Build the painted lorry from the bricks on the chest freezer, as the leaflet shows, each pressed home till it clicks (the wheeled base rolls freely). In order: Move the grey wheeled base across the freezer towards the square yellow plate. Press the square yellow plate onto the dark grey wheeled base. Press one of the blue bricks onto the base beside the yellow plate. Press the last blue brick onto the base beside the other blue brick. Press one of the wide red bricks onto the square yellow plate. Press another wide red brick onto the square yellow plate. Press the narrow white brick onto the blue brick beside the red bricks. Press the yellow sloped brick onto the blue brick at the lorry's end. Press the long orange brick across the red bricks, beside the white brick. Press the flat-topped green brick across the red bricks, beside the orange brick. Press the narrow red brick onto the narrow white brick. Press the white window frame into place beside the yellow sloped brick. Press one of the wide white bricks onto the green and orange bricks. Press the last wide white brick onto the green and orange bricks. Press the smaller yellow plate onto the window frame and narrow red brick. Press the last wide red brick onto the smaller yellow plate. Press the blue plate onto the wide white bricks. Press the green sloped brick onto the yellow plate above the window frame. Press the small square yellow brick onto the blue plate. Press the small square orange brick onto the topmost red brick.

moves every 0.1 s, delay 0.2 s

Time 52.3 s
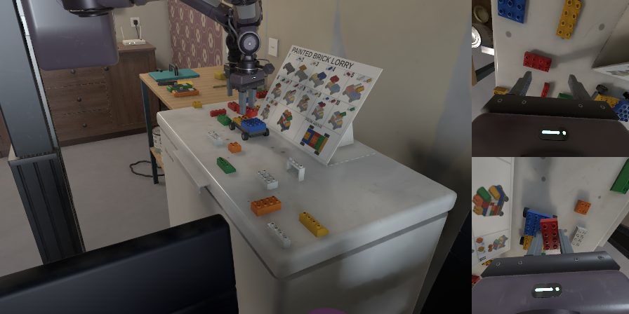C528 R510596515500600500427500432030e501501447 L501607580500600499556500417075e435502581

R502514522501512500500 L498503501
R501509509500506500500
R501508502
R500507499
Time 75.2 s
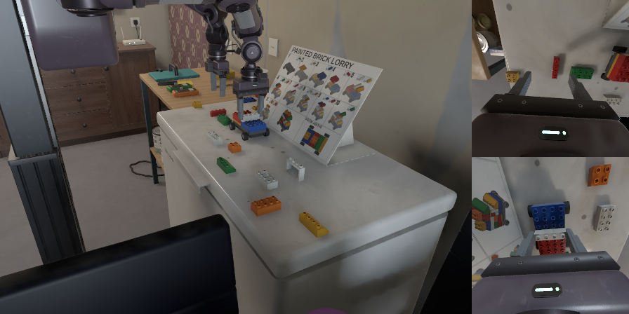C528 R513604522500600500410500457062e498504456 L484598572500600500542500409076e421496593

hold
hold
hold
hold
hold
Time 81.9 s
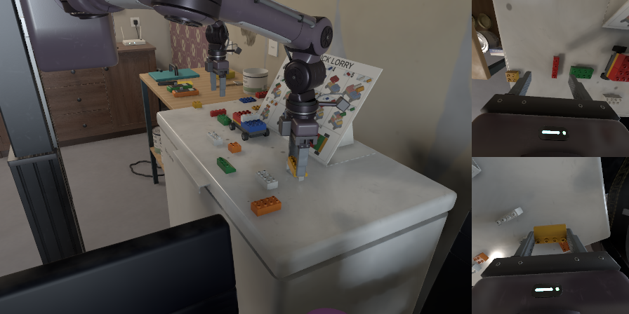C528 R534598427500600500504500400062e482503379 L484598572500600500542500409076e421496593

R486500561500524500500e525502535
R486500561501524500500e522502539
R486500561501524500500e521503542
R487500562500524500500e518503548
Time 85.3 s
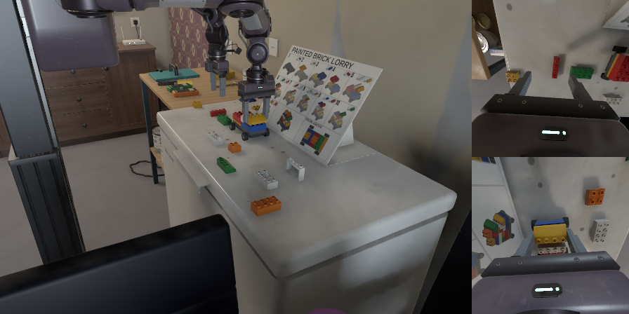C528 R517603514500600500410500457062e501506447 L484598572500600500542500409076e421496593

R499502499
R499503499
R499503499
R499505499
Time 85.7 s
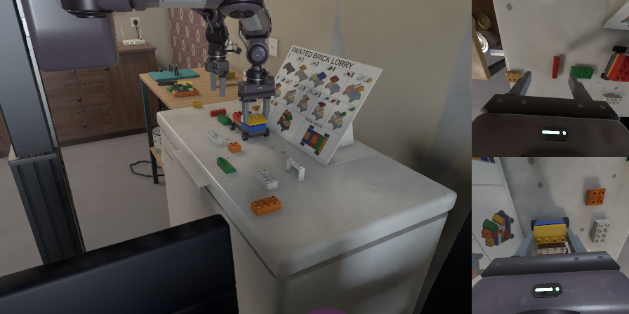C528 R517604514500600500410500457062e501506447 L484598572500600500542500409076e421496593

R499508499
R499510498
R499512498
R500513498
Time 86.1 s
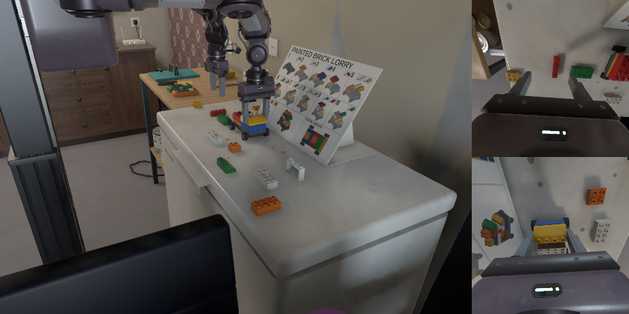C528 R517604514500600500410500457062e500507447 L483598572500600500542500409076e421496593

R500514497
R500513497
R500514497
hold
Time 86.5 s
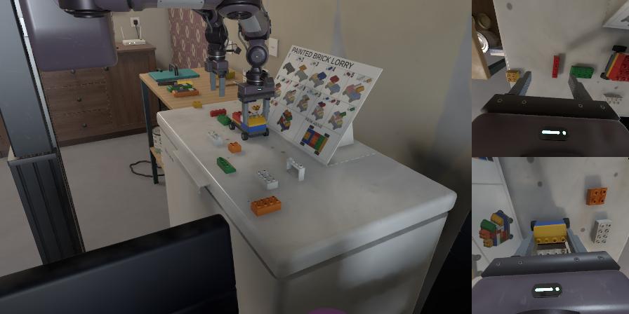C528 R517605514500600500410500457062e500507448 L483598572500600500542500409076e421496593

hold
R499508497
R499503497
R499502498
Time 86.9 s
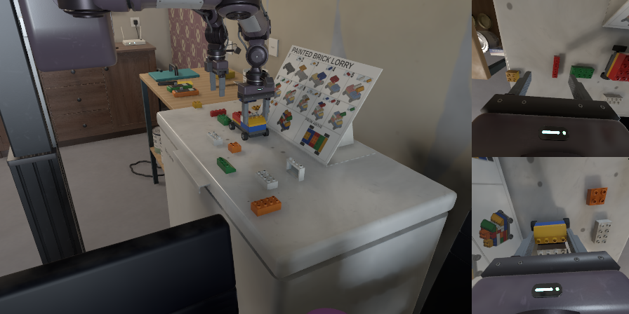C528 R517605514500600500410500457062e500508448 L483598572500600500542500409076e421496593

R499501498500500500513
hold
hold
hold
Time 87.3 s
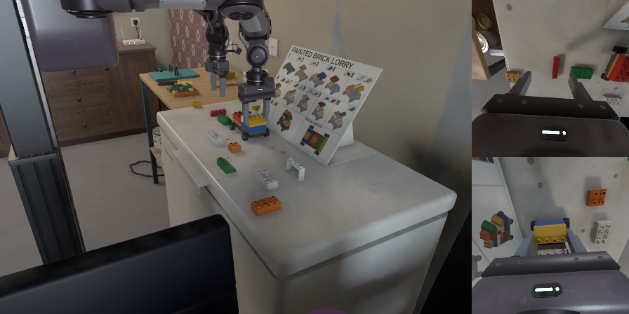C528 R517605513500600500410500457062e500507447 L484598572500600500542500409076e421496593

R499500499
hold
hold
hold
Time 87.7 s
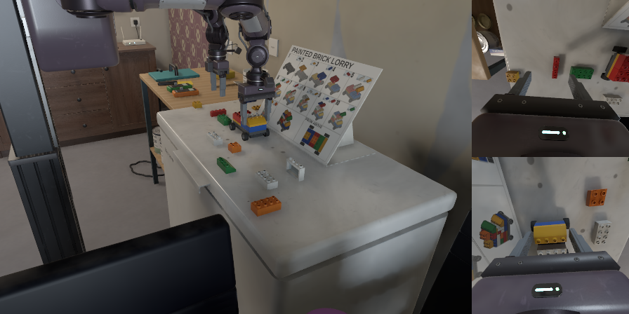C528 R517605514500600500410500457075e501507447 L484598572500600500542500409076e421496593

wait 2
R499497499
R499492499
R499483497
R499476492e502480492
R499479480e503479482
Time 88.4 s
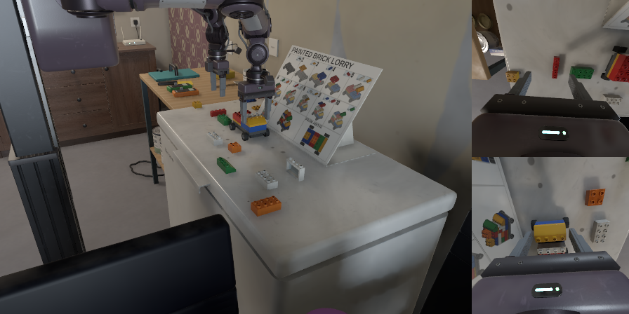C528 R517603514500600500410500457075e501506447 L484598572500600500542500409076e421496593

R499487468e503485472
R499496453
R499500442
R499501437
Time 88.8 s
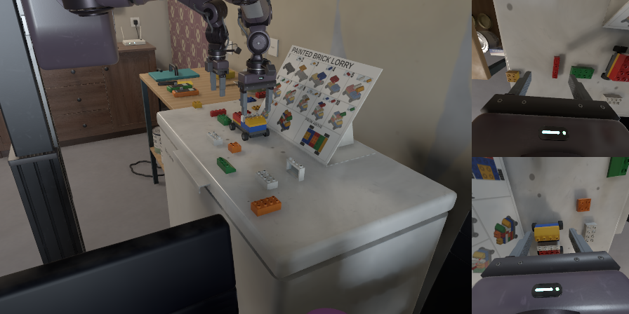C528 R517595506500600500410500457075e502499438 L484598572500600500542500409076e421496593

R499501435
R498501435
R498501435e480497445
R498501435e475497447
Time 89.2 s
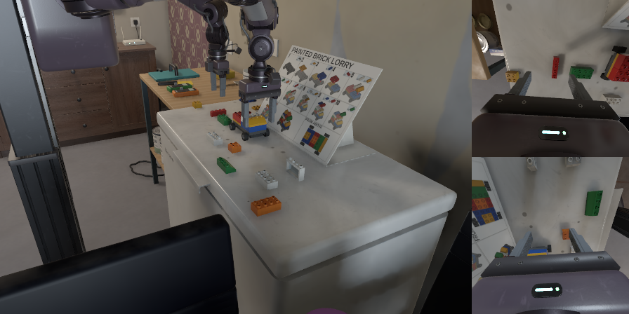C528 R517594479500600500410500457075e500498413 L484598572500600500542500409076e421496593

R499503436e472501452
R498509436
R499515436500501500500
R498523438
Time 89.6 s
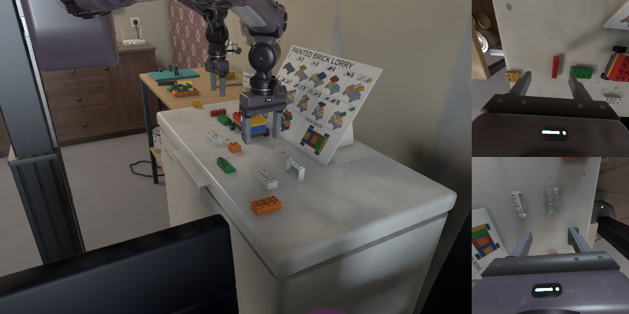C528 R517595451500600500410500457075e489499388 L484598572500600500542500409076e421496593

R499528441
R498527450
R499523462
R499515478
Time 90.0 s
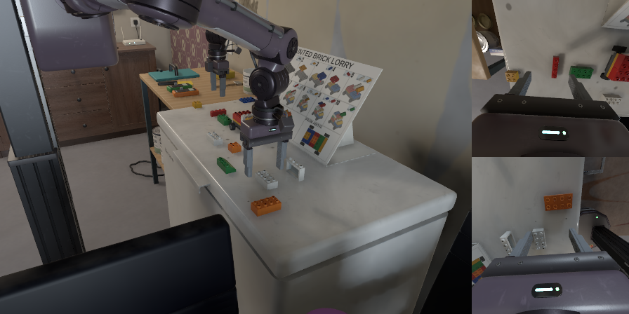C528 R517604423499600501409500457075e474504372 L484598572500600500542500409076e421496593

R499507490
R499502497
hold
hold
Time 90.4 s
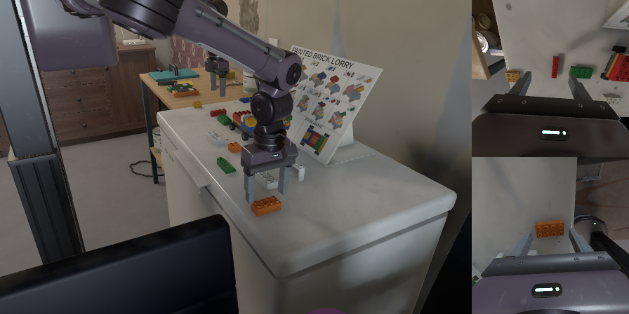C528 R517611412499600501410500457075e469505368 L484598572500600500542500409076e421496593

hold
hold
R499501502
R499500503
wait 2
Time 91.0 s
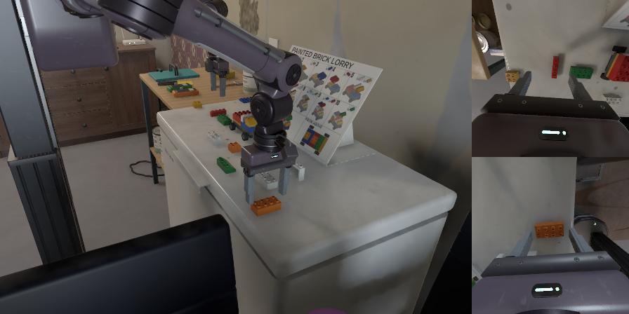C528 R517611412500600501409500457075e469505368 L484598572500600500542500409076e421496593

hold
R499504500
R499508500499500499500
R499511500
R499513501500499500500
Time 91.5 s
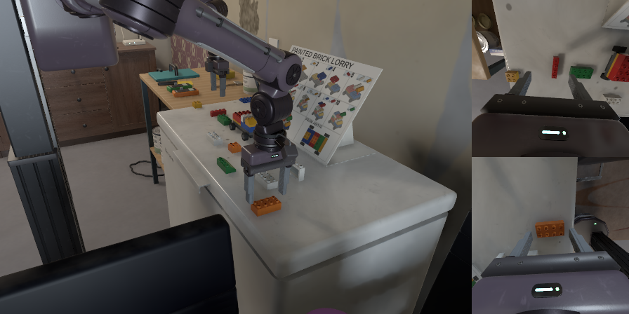C528 R517611412500600501409500458075e469505368 L484598572500600500542500409076e421496593

R499512501500499500500
R498509500500500500476
R499506500
hold
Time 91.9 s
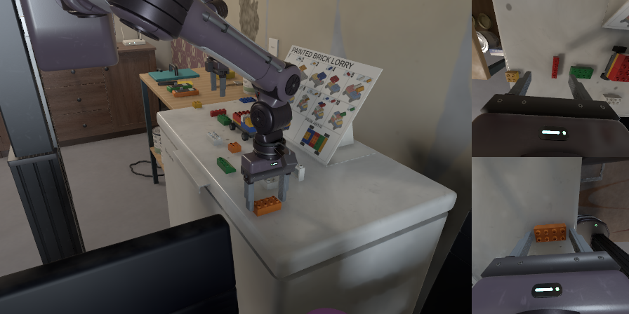C528 R517616412500600500410500457075e472506370 L484598572500600500542500409076e421496593

hold
R498501500
hold
hold
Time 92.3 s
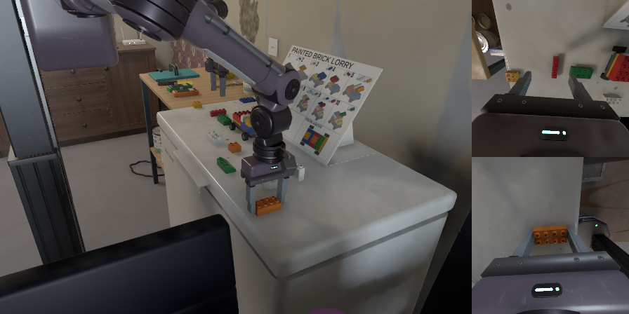C528 R517618412500600500410500457067e472506370 L484598572500600500542500409076e421496593

hold
R499496502
R499490504
R498479514
R497470525
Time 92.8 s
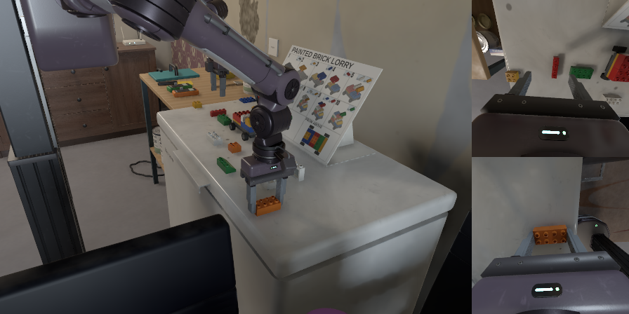C528 R517617412500600500410500457062e472506370 L484598572500600500542500409076e421496593

R497470541
R497475554
R496483562
R496488566e539491542
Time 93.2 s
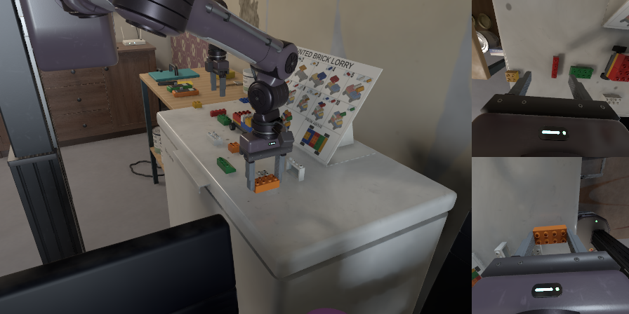C528 R516606423500600500410501457062e474505372 L484598572500600500542500409076e421496593

R495491566e538490548
R495491566
R495491566
R494490567
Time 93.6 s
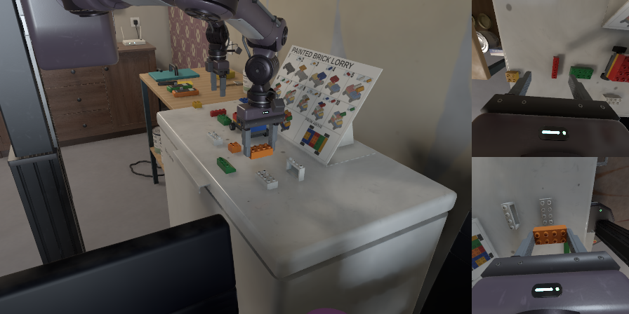C528 R515600451500600499410500457062e490501389 L484598572500600500542500409076e421496593

R495491566e520495558
R495493566e514489564
R496496566e508489567
R496498566e502497566
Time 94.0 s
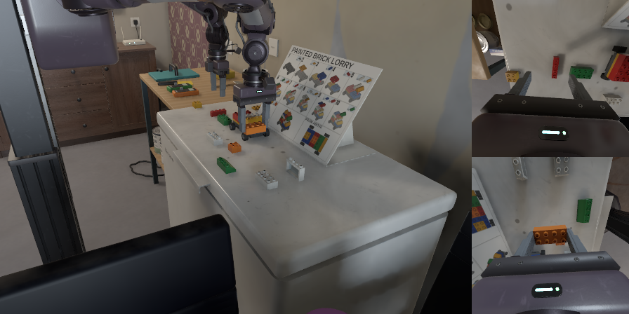C528 R513595480500600500410500457062e500500413 L484598572500600500542500409076e421496593

R495500565e497502563
R495504561501501500500e491505562
R496507551e488506553
R497509539e488510541
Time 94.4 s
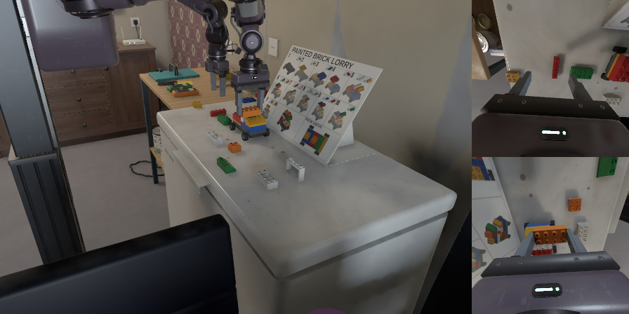C528 R511594506500600499410500457062e501499441 L484598572500600500542500409076e421496593

R498509523e492508526
R499507510
R500506502
R500508498
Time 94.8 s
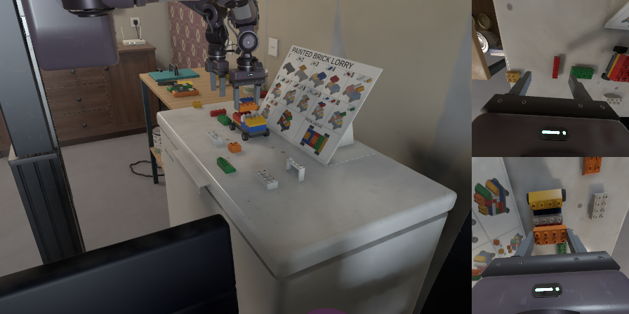C528 R509598528500600500409500458062e497502459 L484598573500600500542500409076e421496593

R500507498
R500505498
R500504497
hold
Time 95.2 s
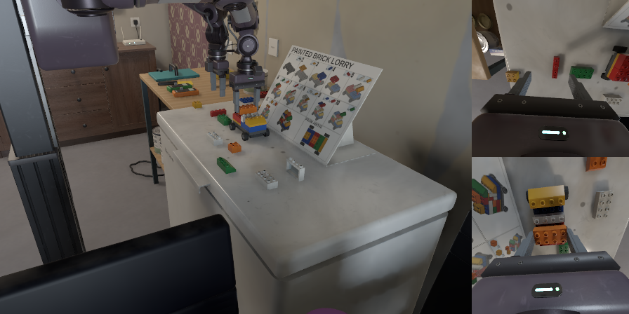C528 R510600529500600500409500458062e496504461 L484598572500600500542500409076e421496593

hold
R499501498
hold
hold
hold
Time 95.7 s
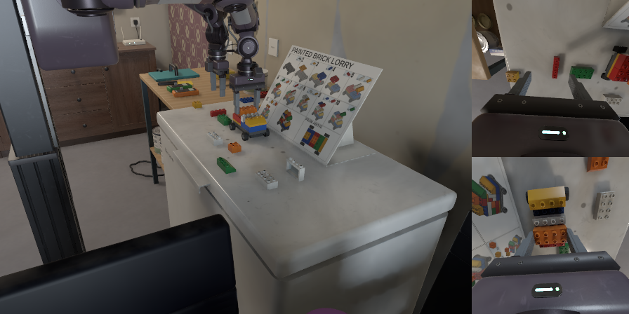C528 R510601528500600500409500458062e496504460 L484598572500600500542500409076e421496593

hold
R500500497
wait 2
R499501498
hold
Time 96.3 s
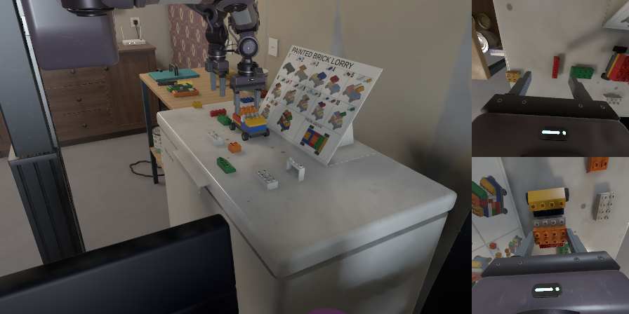C528 R510601528500600500409500458062e496504460 L484598572500600500542500409076e421496593

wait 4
R500501498500499500500
hold
hold
R499501498
R499502498
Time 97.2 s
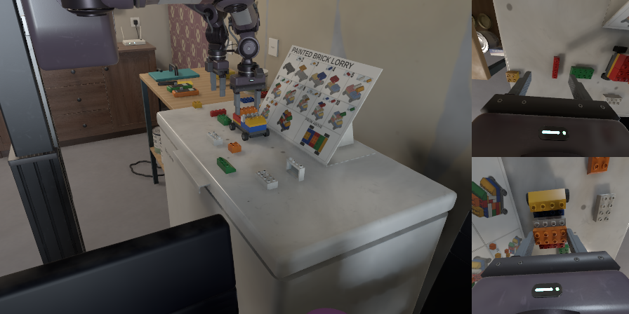C528 R510602527500600500410500457062e496505460 L484598572500600500542500409076e421496593

R499503499
R499503499
R499503499
R499505498
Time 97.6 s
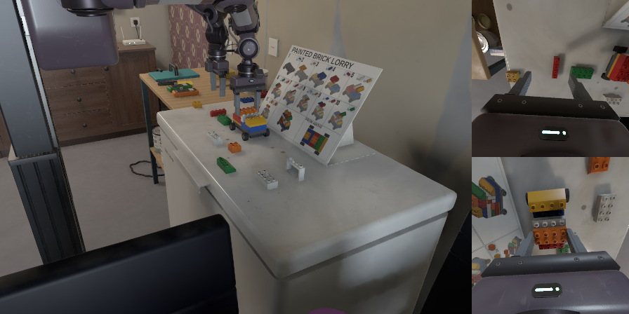C528 R510602527500600500410500457062e496505460 L484598572500600500542500409076e421496593

R500507498
R500509498
R500511498
R500513498
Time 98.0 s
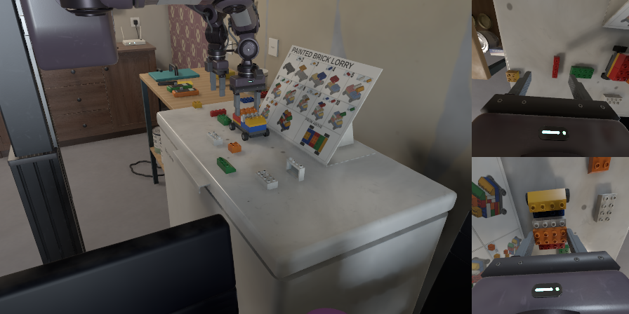C528 R510603527500600500410500457062e496505460 L483598572500600500542500409076e421496593

R500513498
R500513498
R500514497
R500514497
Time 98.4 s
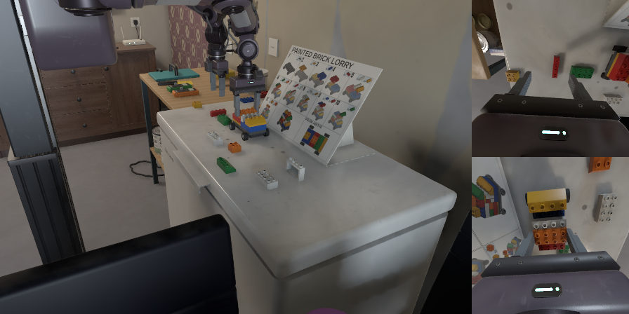C528 R510603528500600500410500457062e496506461 L483598572500600500542500409076e421496593

hold
hold
R500508497
R500503497
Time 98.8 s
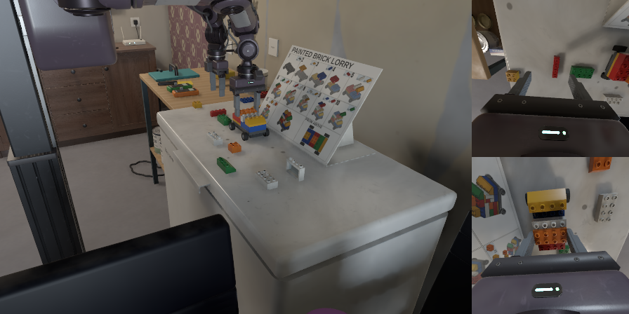C528 R510603528500600500410500457062e496506461 L483598572500600500542500409076e421496593

R500501498
R499500498500500500513
hold
hold
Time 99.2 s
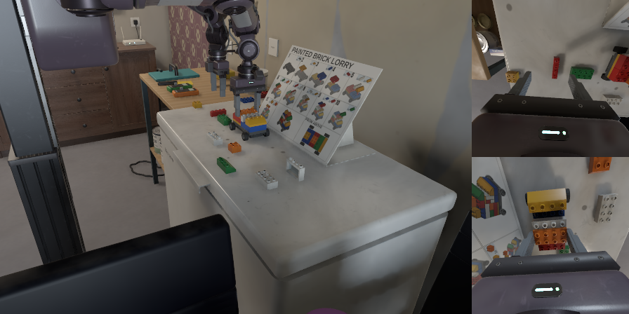C528 R510603527500600500410500457062e496506460 L484598572500600500542500409076e421496593

hold
hold
hold
hold
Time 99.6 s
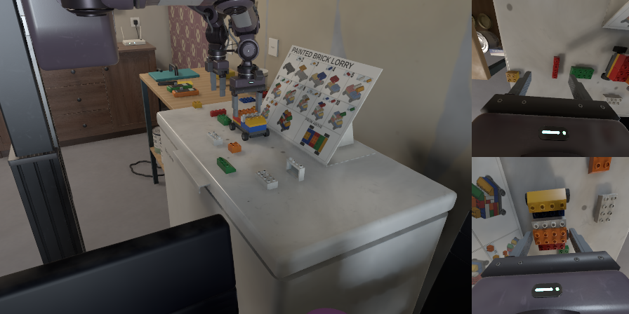C528 R510603527500600500410500457075e496506460 L484598572500600500542500409076e421496593

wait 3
R500497499
R500492498 L499501498
R500484496500501500500 L500503496
R501479493500503500500 L501507493
R504481484500509500500e504480487 L503514484
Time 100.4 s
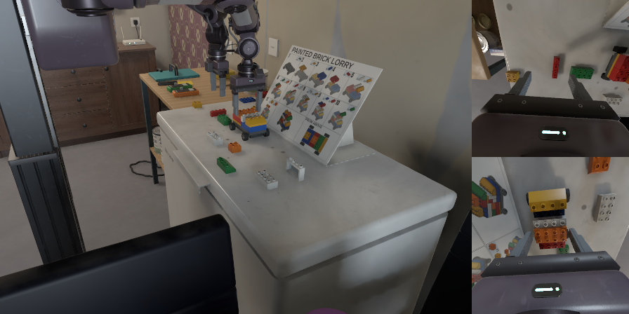C528 R510601527500600500410500457075e497505460 L484598572500600500542500409076e421496593

R508488472500515500500e506481479 L505520474
R514495459500522500500 L507520465
R518499449500529500500 L509517460
R519502443500532500500 L507514462
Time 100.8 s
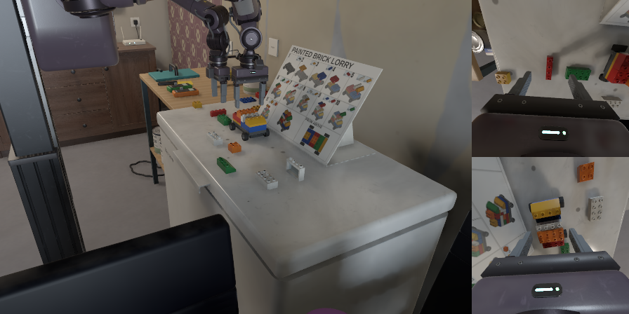C528 R512594521500600500405500469075e499498453 L485604566500600500542500409076e425499590

R520501441500533500500 L505510469
R520501441500534500500e499496453 L503507481
R519501442500534500500e496492457 L501504492
R519504443500534500500e493496457 L499502498
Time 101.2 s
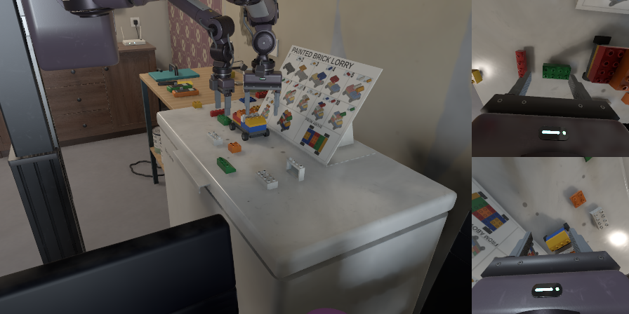C528 R522593497500600500401500516075e502499430 L489610550499600500542500409076e433504583

R520509442500534500500e491503460
R519516443500533501500e491509467
R519520447500531500500
R514523456499526500500
